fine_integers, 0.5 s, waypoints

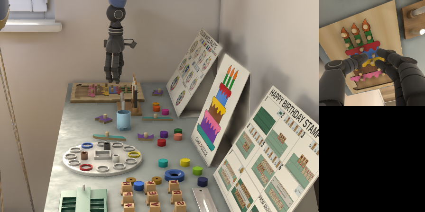R 571 240 80, -1 0 -100, -46 -89 0, 17, tips 0 -20 176, 15 19 179, -15 18 178. Camera 292 -1867 648, 21 93 -31, 98 -21 2
57134,23957,7981,-30535,7359,194,1666,0,-2043,17618,1517,1914,17850,-1517,1832,17815

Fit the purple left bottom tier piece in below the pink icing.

73565,23792,6116,-31375,2454,15,1684,0,-2054,17617,1517,1890,17854,-1517,1796,17829
